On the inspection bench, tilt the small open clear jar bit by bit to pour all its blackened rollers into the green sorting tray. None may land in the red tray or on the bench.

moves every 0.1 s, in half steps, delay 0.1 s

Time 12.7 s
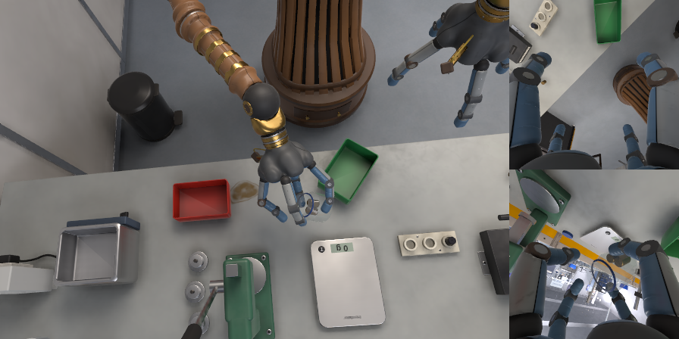C570 R510712297534560428593466514084t500451676i555494678m494554678r456500676e431667437 L582666356500600500400500492195t500610679i610500679m500390679r390500679e536636441

R578510556530520449500
R580510557532518453500
R578512556533518455500
R575514556536520455500e536534509
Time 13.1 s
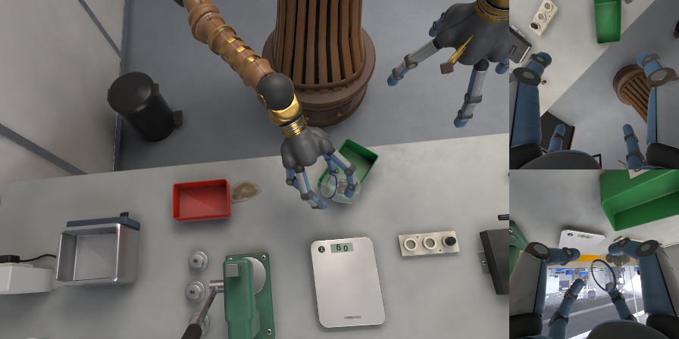C570 R525714308544562436577437492084t500451676i555493678m494554678r456500676e436675441 L582666356500600500400500492195t500610679i610500679m500390679r390500679e536636441

R568516552538522459500e535530507
R565516550539520460500i489507498e536528506
R557518545542520461500e536524506
R546518538543522463500e534518503
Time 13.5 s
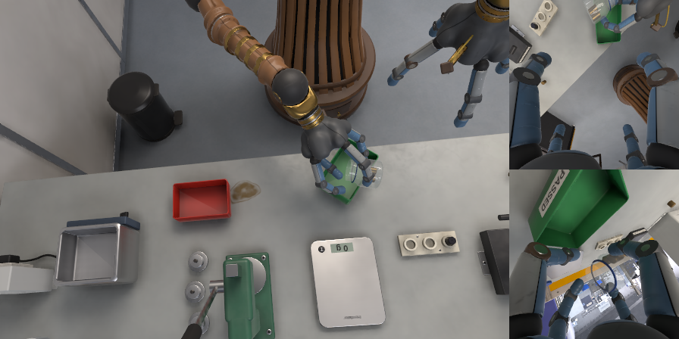C570 R540719319554564446550424460083t500451676i554493677m494554678r456500676e443683444 L582666356500600500400500492195t500610679i610500679m500390679r390500679e536636441

R534518531545522466500e530512499
R524518525544522469500e525506495
R513514518542520473500
R505510513536516479500
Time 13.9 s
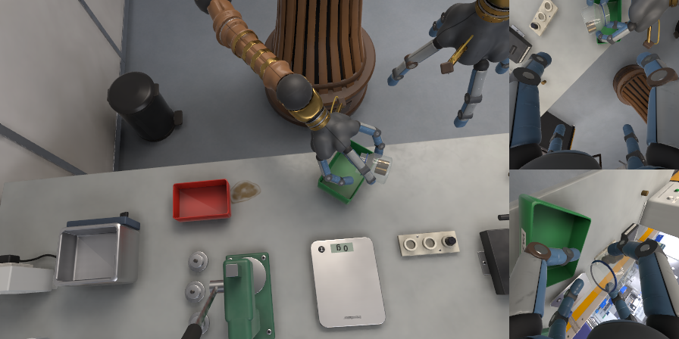C570 R547724325563566459519436425083t500451676i553493677m494554678r456500676e450687445 L582666356500600500400500492195t500610679i610500679m500390679r390500679e536636441

R506506510528512484500
R504502507517508490500
R503500505509504495500
hold
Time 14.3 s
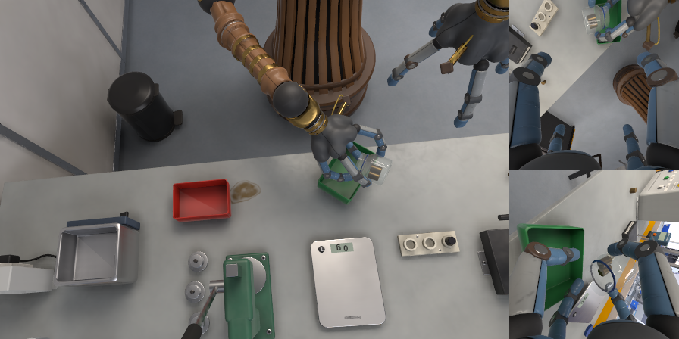C570 R547725327566566465508447416083t500451676i553493677m493554678r456500676e452687444 L582666356500600500400500492195t500610679i610500679m500390679r390500679e536636441

hold
hold
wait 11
R502496503498500497500
R502494503495500491500
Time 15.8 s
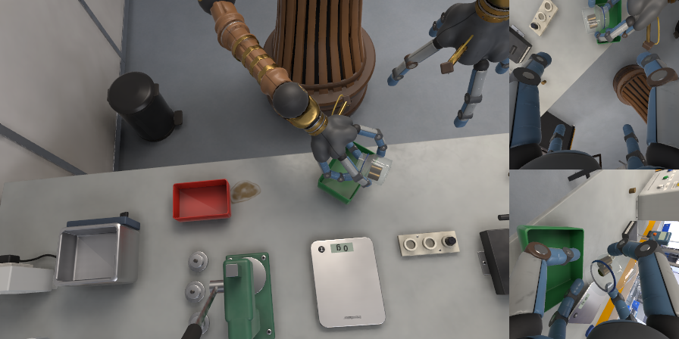C570 R547725327566566465508447416083t500451676i553493677m493554678r456500676e452687444 L582666356500600500400500492195t500610679i610500679m500390679r390500679e536636441

R504494502492500486500
R505494501490500483500
R505494501489500481500
R505494501490500483500
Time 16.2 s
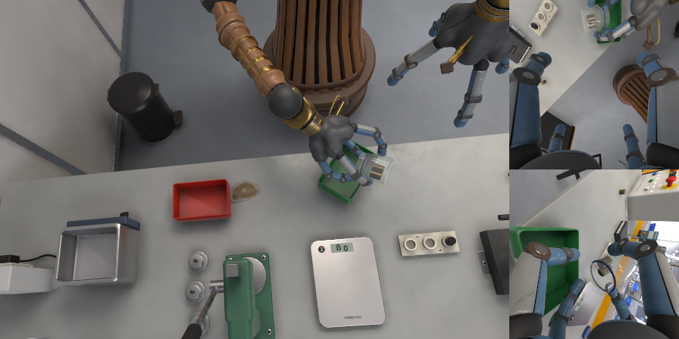C570 R549724326573556462503442419083t500451676i553493677m493554678r456500676e452691448 L582666356500600500400500492195t500610679i610500679m500390679r390500679e536636441

R505494501490500483500
R505494501491500485500
R505494501491500485500
R505494501492500486500
